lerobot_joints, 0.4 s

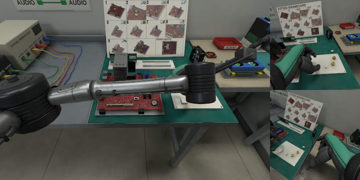R joints 131 88 -108 93 116 -60 0, 540 -406 173, 1 43 -90, 99 13 7, 72, tips 15 -12 123, 16 105 124, 6 44 74, -10 40 66, -22 39 59. L joints 88 2 -83 99 27 -86 117, 507 -201 88, 20 -47 -86, -96 -26 -8, 18, tips 15 -23 124, 15 -70 125, 6 -44 74, -10 -40 66, -21 -39 60. Torso joints 161. Base. Camera 191 -3 402, 70 -2 -72, -2 -100 0
{"right_j1.pos": 131.3, "right_j2.pos": 88.5, "right_j3.pos": -107.6, "right_j4.pos": 93.1, "right_j5.pos": 116.5, "right_j6.pos": -59.6, "right_j7.pos": 0.3, "right_grip.pos": 75, "right_thumb_x.pos": 15.3, "right_thumb_y.pos": -12.1, "right_thumb_z.pos": 123.1, "right_index_x.pos": 15.6, "right_index_y.pos": 105.3, "right_index_z.pos": 123.9, "right_middle_x.pos": 6.2, "right_middle_y.pos": 43.5, "right_middle_z.pos": 74.5, "right_ring_x.pos": -10.0, "right_ring_y.pos": 40.2, "right_ring_z.pos": 65.9, "right_little_x.pos": -21.8, "right_little_y.pos": 39.5, "right_little_z.pos": 59.2, "left_j1.pos": 88.5, "left_j2.pos": 2.3, "left_j3.pos": -82.7, "left_j4.pos": 98.9, "left_j5.pos": 26.9, "left_j6.pos": -86.3, "left_j7.pos": 116.7, "left_grip.pos": 19, "left_thumb_x.pos": 15.1, "left_thumb_y.pos": -23.2, "left_thumb_z.pos": 124.4, "left_index_x.pos": 15.1, "left_index_y.pos": -69.6, "left_index_z.pos": 125.5, "left_middle_x.pos": 6.1, "left_middle_y.pos": -43.7, "left_middle_z.pos": 74.3, "left_ring_x.pos": -9.8, "left_ring_y.pos": -40.0, "left_ring_z.pos": 65.7, "left_little_x.pos": -21.2, "left_little_y.pos": -39.4, "left_little_z.pos": 59.6, "t1.pos": 161.1, "forward.pos": 0.0, "left.pos": 0.0, "turn_left.pos": 0.0}

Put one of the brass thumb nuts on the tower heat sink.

{"right_j1.pos": 131.1, "right_j2.pos": 87.6, "right_j3.pos": -107.7, "right_j4.pos": 90.2, "right_j5.pos": 119.0, "right_j6.pos": -61.4, "right_j7.pos": -4.5, "right_grip.pos": 74, "right_thumb_x.pos": 15.3, "right_thumb_y.pos": -12.7, "right_thumb_z.pos": 122.7, "right_index_x.pos": 15.6, "right_index_y.pos": 105.3, "right_index_z.pos": 123.9, "right_middle_x.pos": 5.7, "right_middle_y.pos": 44.0, "right_middle_z.pos": 74.0, "right_ring_x.pos": -10.1, "right_ring_y.pos": 40.2, "right_ring_z.pos": 65.5, "right_little_x.pos": -21.8, "right_little_y.pos": 39.6, "right_little_z.pos": 59.2, "left_j1.pos": 85.8, "left_j2.pos": -9.1, "left_j3.pos": -88.9, "left_j4.pos": 85.2, "left_j5.pos": 20.4, "left_j6.pos": -80.5, "left_j7.pos": 125.2, "left_grip.pos": 19, "left_thumb_x.pos": 15.2, "left_thumb_y.pos": -23.1, "left_thumb_z.pos": 124.4, "left_index_x.pos": 14.8, "left_index_y.pos": -70.0, "left_index_z.pos": 125.5, "left_middle_x.pos": 6.1, "left_middle_y.pos": -43.3, "left_middle_z.pos": 73.9, "left_ring_x.pos": -9.8, "left_ring_y.pos": -40.0, "left_ring_z.pos": 65.4, "left_little_x.pos": -20.6, "left_little_y.pos": -39.3, "left_little_z.pos": 59.3, "t1.pos": 161.2, "forward.pos": 0.0, "left.pos": 0.0, "turn_left.pos": 0.0}
